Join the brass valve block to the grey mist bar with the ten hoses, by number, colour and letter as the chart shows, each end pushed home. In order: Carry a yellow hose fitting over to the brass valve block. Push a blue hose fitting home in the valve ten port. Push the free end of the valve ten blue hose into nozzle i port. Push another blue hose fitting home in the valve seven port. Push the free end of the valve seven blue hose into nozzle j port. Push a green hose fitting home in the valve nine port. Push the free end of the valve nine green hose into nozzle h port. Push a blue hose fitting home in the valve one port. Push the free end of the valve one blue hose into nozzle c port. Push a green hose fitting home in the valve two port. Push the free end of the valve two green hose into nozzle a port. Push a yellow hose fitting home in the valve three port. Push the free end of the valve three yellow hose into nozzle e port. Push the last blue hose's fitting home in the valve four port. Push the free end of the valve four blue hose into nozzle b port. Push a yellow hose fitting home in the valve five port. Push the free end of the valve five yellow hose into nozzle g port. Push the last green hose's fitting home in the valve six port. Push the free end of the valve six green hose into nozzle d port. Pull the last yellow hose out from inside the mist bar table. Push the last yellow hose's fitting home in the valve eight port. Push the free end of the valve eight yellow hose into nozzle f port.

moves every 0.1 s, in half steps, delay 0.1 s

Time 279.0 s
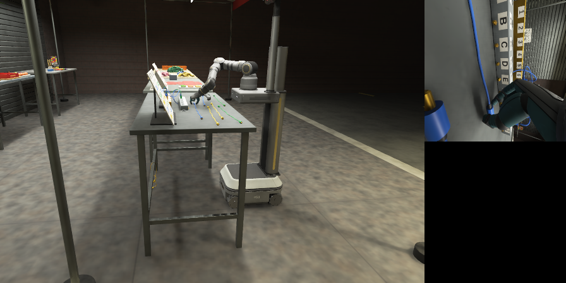C518 R464597773489577563401500483013t512522605i513557606m505537562e513525819

hold
R500502500t500506500i500494500
R498502500
Ri501493500
Rt501505500i501492500
Rt500505500i501492499
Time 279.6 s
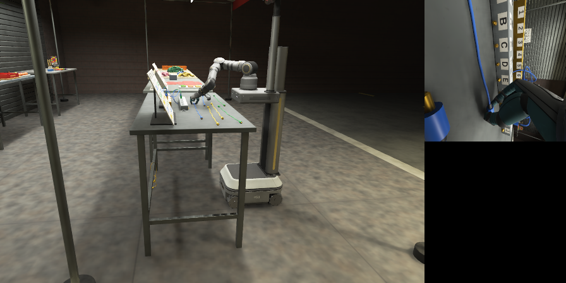C518 R464597773489577563401500483007t512526605i512555606m505537562e512525818

Rt500505500i501490499
R502502502t500503499i501492498
R502496502t501509497i502486496m500500499
R502486502t502515494i504481492m500500497
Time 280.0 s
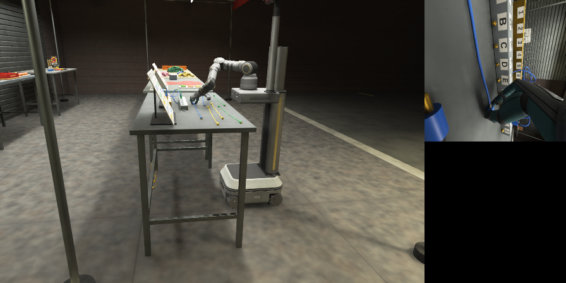C518 R464597773489577563402500483003t512529605i513552607m505537562e512525818

R500472502t502518493i503480492
R500462500t502513495i502486495m500500497e507488509
R500458500t501508497i499491497m500500497
R500468500t502509497
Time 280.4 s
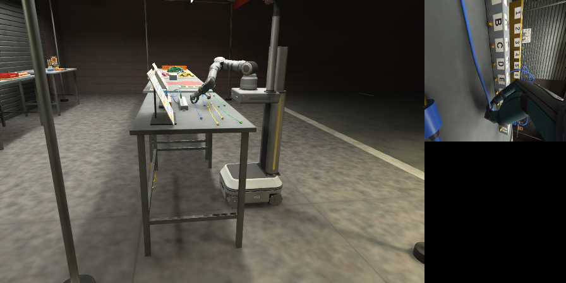C518 R464594773489577563401500483002t512529605i514549606m505537559e513523819

Rm500500497
Ri501492497
hold
Rm500500498
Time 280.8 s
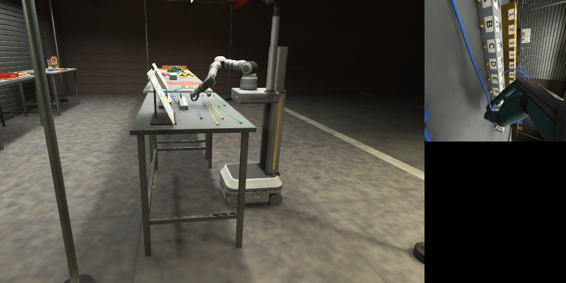C518 R464590773489577563401500483003t513528605i513549606m505537556e514522820

hold
R500498500t502511497i502490497m500501498
R498488498i502489497
R495470495498502500500
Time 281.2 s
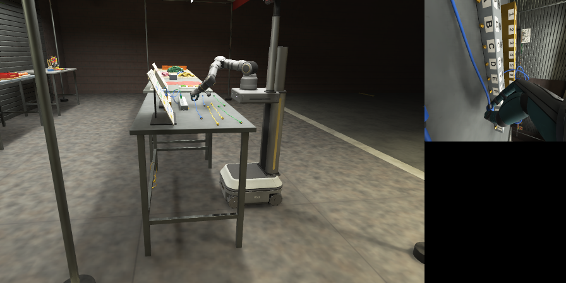C518 R464590773489577563401500483003t513528604i513550606m505537554e514522820

R486428488491506503500
R475388478483510507500e511464506
R466368471468518513500e513470508
R460370468455526517500e512482512
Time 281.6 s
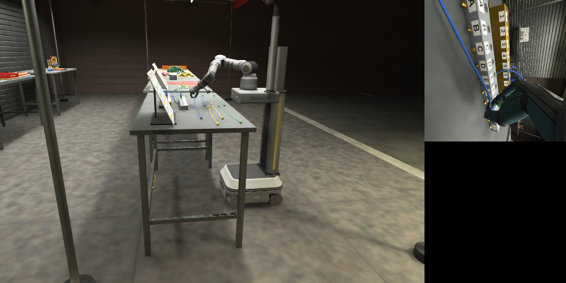C518 R463585772490578562401500484003t514528605i514550606m505538553e514518820

R451388464446532520500e505496507
R445404459440534523500t501513496i502487495e497504495
R434422454440536525500t501515495i502485494e488514486
R427438448438536525500t501517494i502483493e481520477
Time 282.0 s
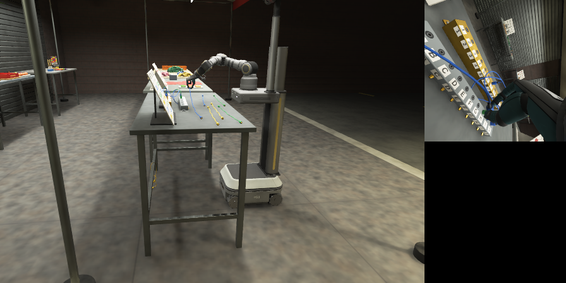C518 R457566766490589544401489499003t514528605i514550606m505538553e516516821

R419456445440536525500t502519493i503481493e475526466
R416474443440536523500t502521492i504480492e472534459
R414488440440536525500t502522491i504479491
R414498440438536525500
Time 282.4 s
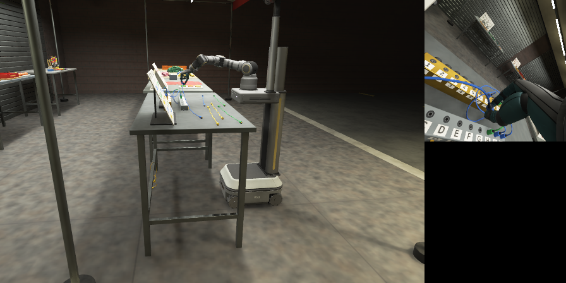C518 R444556756483598512405480526002t513529604i513549606m505538553e512520817

R417506437438536525500
R419510435438534525500t503520492
R424510428440534525500e477548440
R431512421440536525500e480544432
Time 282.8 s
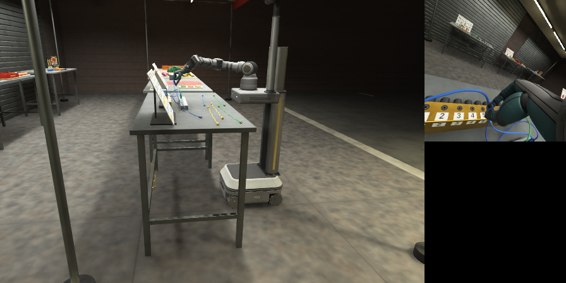C518 R433556747473595488414481547002t513529604i513549606m505538553e508526809

R449516409440536525500e482534429
R468524402440536525500e484512429
R485546401442534526500e488514429
R494568406446530524500
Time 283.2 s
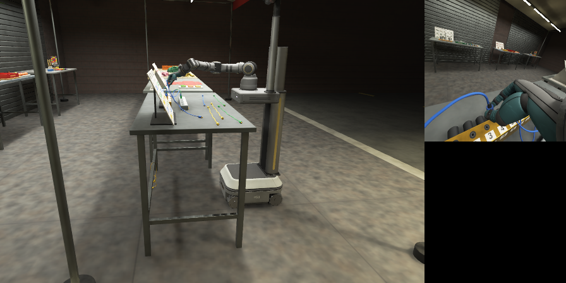C518 R422558734457584466426490567002t513529604i513549606m505538553e505531798

R496582433461522516500
R498582461476514511500
R500566484t502518493i503482492
R501548496t501512496i502488496m500500499
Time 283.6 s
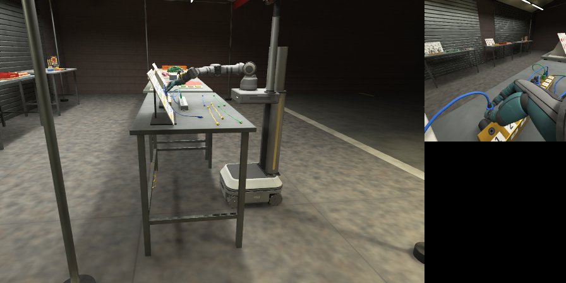C518 R420567720443567453438502579002t513529604i513549606m505538553e504535789

R500528500498500502500t501511497i502490497
hold
hold
Ri502488496
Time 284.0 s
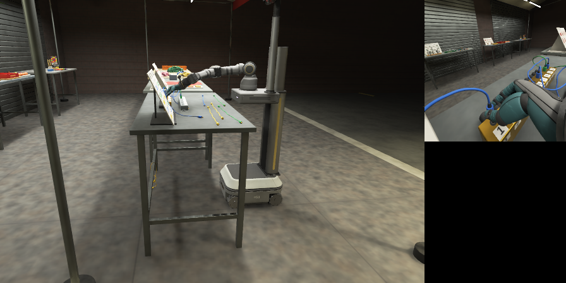C518 R420575718441565452440504580003t513529605i513550606m506538552e505538788

hold
hold
hold
R504504503
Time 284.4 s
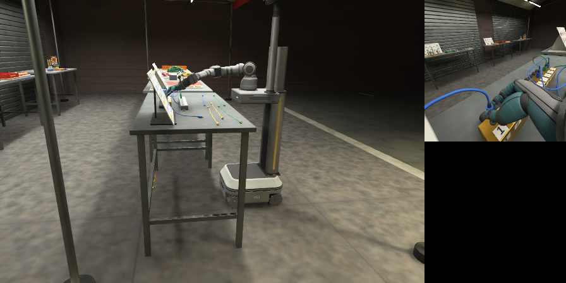C518 R420575719441565452439504580003t513529605i514550606m506538552e505538789

R506510503
R506514503e500496502
R504516503e498492498
R502514502
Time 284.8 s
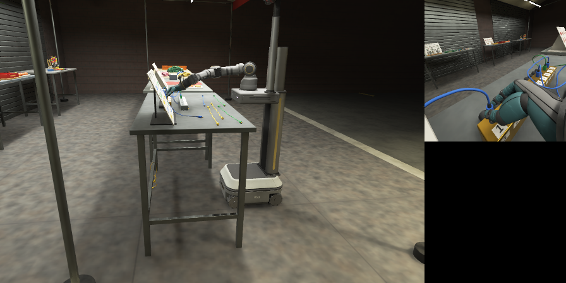C518 R421576719441565452439504579003t513529605i514550606m506538552e505538789

R500512502
R500508502
hold
hold
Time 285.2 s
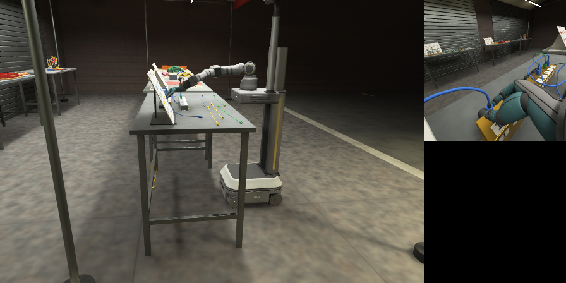C518 R421578719441565452439504580003t513529605i514550606m506538552e505537789

hold
R500504502t502514495i501486495
R500508502t502516494i501484494
R500512502t502518493i502482493
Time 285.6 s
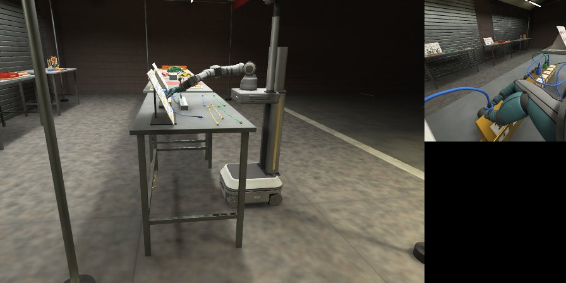C518 R421578719441565452439504580002t514529605i514550606m506538552e505538789

R500514500t502519492i503480492
Rt502521491i504478491
Ri501477490
Ri497477489
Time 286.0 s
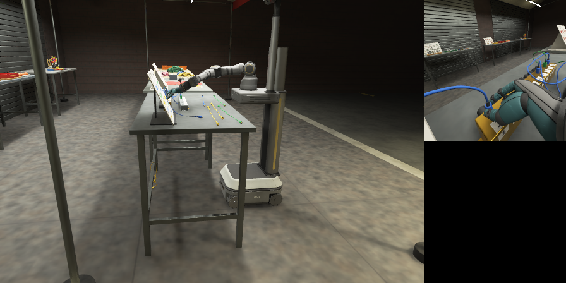C518 R421579719441564452439504579001t515530604i518550607m506538552e505538789

R498506502
hold
hold
Rt502520492i502477490
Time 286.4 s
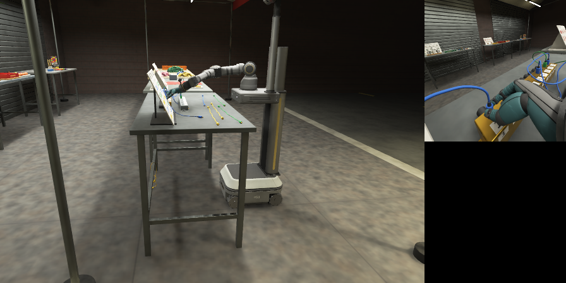C518 R421580719441564452440504580001t515530604i515550606m506538552e505538789

Rt501514495i501483494
R500502500t500504499i500495499
R500498500t499499500i500501500
R500496500502500500500
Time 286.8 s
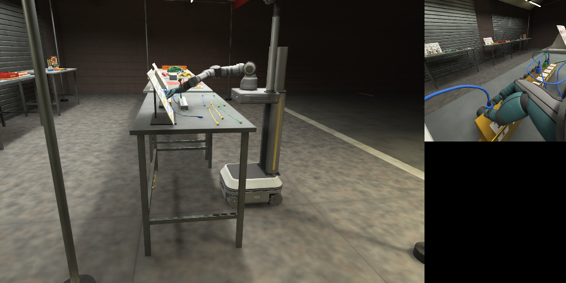C518 R421580719441564452439504580002t516530604i514551607m506538552e505538789

R500494500504500501500t499498500i500501500
R500490500510500503500t500498500i500502500
R500488498516500504500t500495500i500505499m500499502
R500486498521500505500t499496500i499504499m500499506
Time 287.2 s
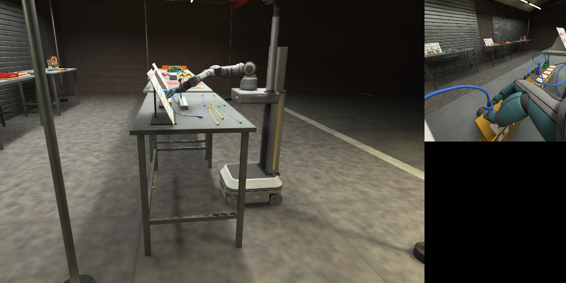C518 R421579719440565454439501580006t515527605i514554607m506538552e505538788

R501484496523502506500i499501499m500498506
R499484496525500506500i499499499m500499506
R498484498523502506500t499500500m500500505
Rt499500500i499499500m500500502
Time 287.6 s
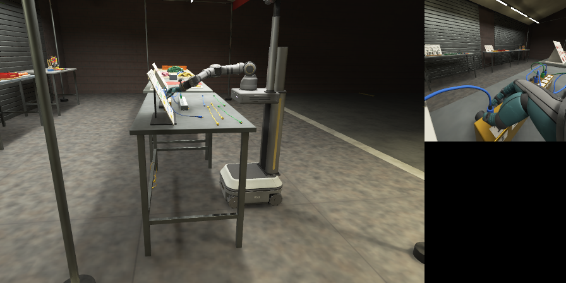C518 R421577719438569462440489579009t514524605i514555605m506536559e504536785

R500492500m500500502
R500496500504500501500m500501501
hold
hold
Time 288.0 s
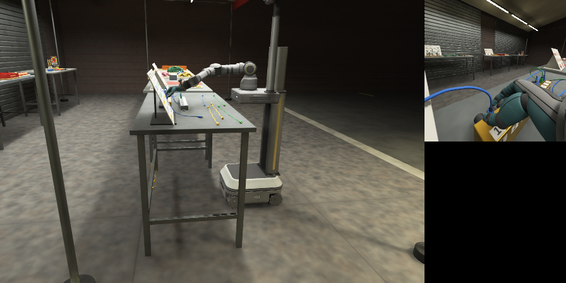C518 R421576718437570466440484579009t513524605i513555606m506536562e505534782

hold
R499498504t499503500i500495500
R497498506t500505500i501494500
Rt500505500i501493500
Rt500505500
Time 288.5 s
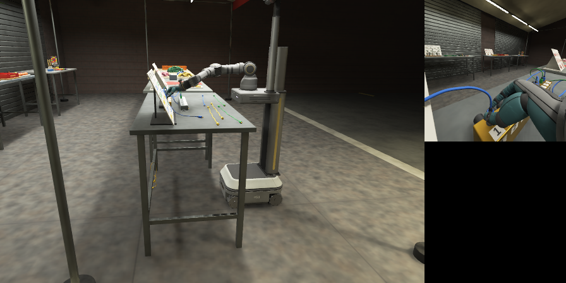C518 R420576719437570466440484579004t513527605i513551606m506537562e505534783

Rt500503499i500496499
Rt500504499i501495498m500500498
R500502502t500505498i501494498m500500497
R502504500t500504499
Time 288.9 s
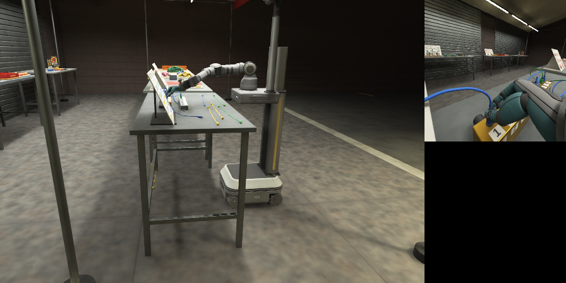C518 R420576719437570466440484579000t513529604i513547605m506537562e505534783

R502508500m500500498
R502512498m500500498
hold
R500510500
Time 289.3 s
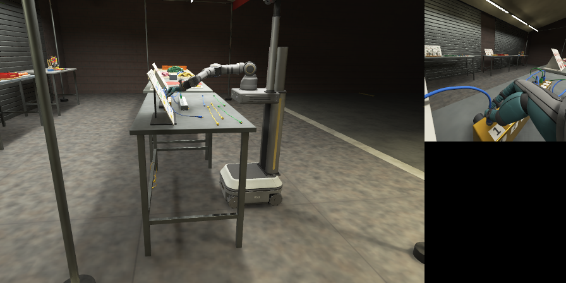C518 R421576719437570466440484579000t515530604i514546605m506537558e505534783

hold
hold
R498508502t498506498i501493498
R495510503
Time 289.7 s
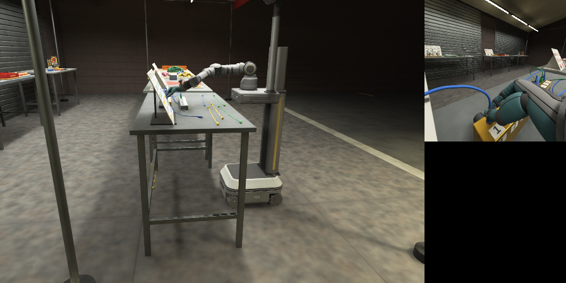C518 R421577719437570466440484579000t515530604i514546605m506537558e505535782

R497514504t498507498
R498516502t498507498i501491497
R500520502t498508497i502490496m500500499
R500522500t497509497i501488495
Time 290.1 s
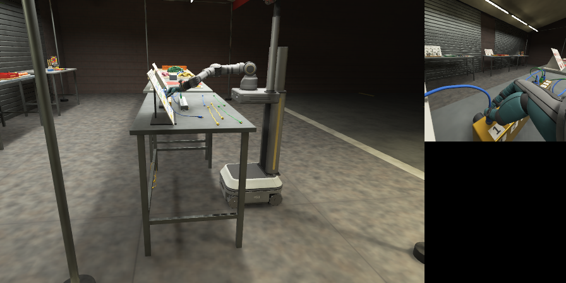C518 R421577719437570466440484579000t516531604i514547606m506537558e505535783

R500524500t497510497i502488495m500500498
R498526498
Rt497512496i502486495m500500498
R498516500t498513495i502485494
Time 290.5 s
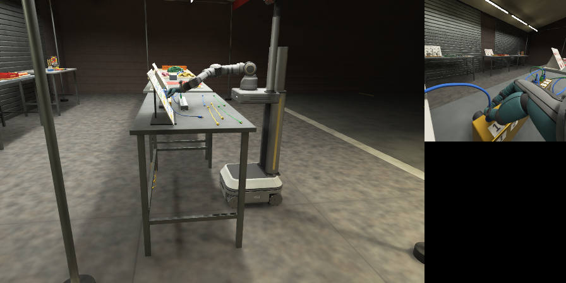C518 R421578719436569466440484579000t517531604i515546605m506537556e505535782

R498510500t497514495i502484493m500501498
R498502502t497512496i501485494
R496498501t496510497i495488495
Rt496508497i495489495m500500499
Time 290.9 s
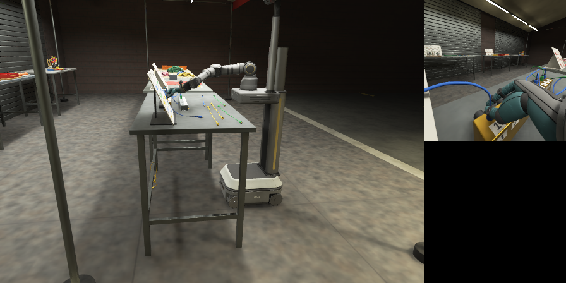C518 R421578718437570466440484578000t517533603i517547606m506538554e505535782

Rt498507498i500489496
Rt498504499i500492497
Rt498503499i500494498m500500501
Rt497502499i500495498m500500502
R501504504i500496499
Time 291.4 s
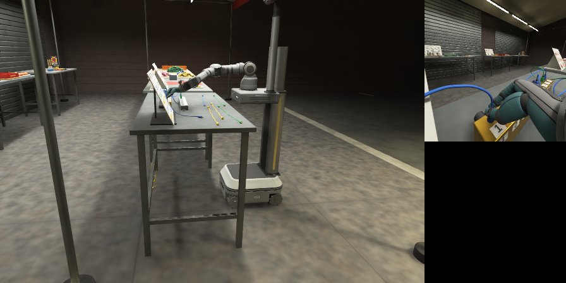C518 R420578718437570466440484578000t515532604i514546606m506538553e505535782

R500500502t498499500i500499499m500500502
R500498502t498494501i500506500m500499506
R500496502t498490501i499510500m500499504
Rt498490501i499510500
R502494502t498492500m500500502
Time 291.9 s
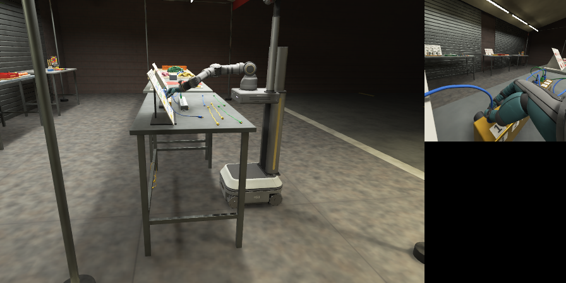C518 R420578718437570466440484578004t514527604i514551605m506537559e505535782

R504492503t499497500
R509488505
R513478508m499500502
R521452511
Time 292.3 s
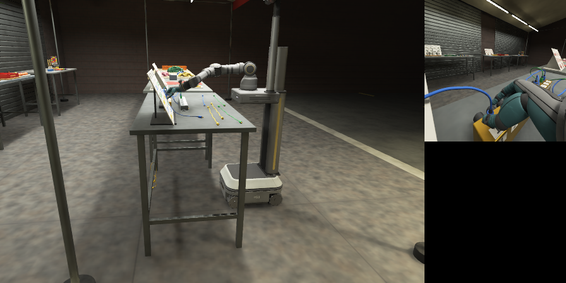C518 R421577719437570466440484579014t513520605i513558605m506537561e505534782

R526422516
R525392522m500500501
R526382530e505444549
R536402558
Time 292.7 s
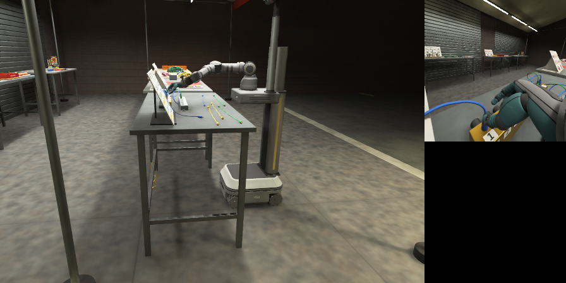C518 R424567721437570466440484579014t513521605i513558605m505537562e504529787

R552436587
R564468613
R571486622e539480631
R566496613e544490622
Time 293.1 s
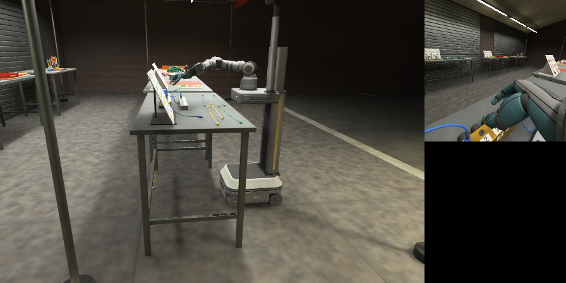C518 R430555731437570466440484579014t513521605i513558605m505536563e506522800

R556498595
R537500564
hold
R508502515
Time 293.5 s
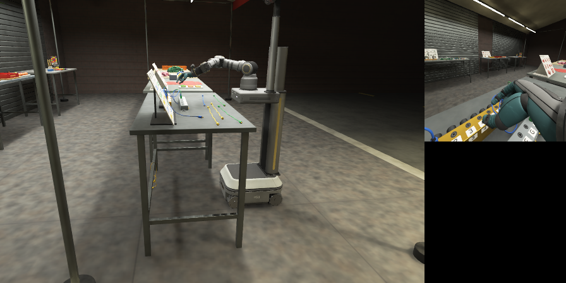C518 R439554746437570466440484578014t513521605i513558605m505536563e512520817

hold
hold
hold
B500501500
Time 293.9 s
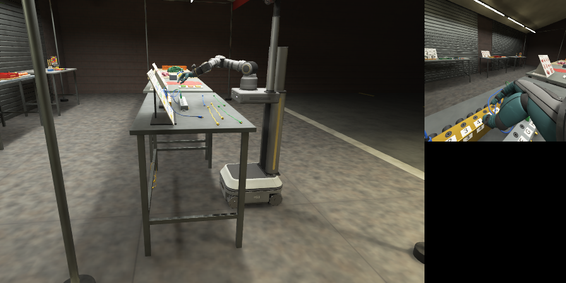C518 R440555749437570466440484579014t513521605i513558605m505536563e513520819

B503508500
B508521500
B514536500
B518547500
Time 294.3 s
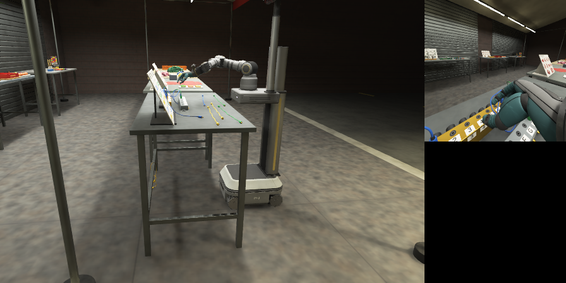C518 R439554744437570466440484579014t513521605i513558605m505536563e513520815

B520554499
B521557499
B521555500
B518547500
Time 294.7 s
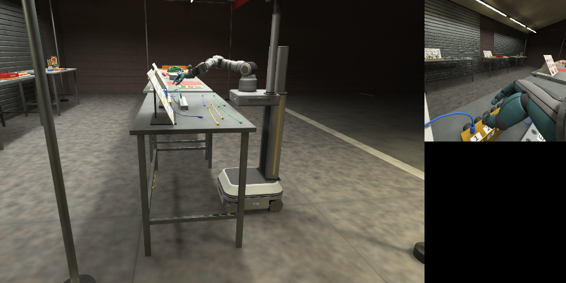C518 R435555724437570466440484579014t513521605i513558605m505536563e508520794

B513535500
B507520500
hold
hold
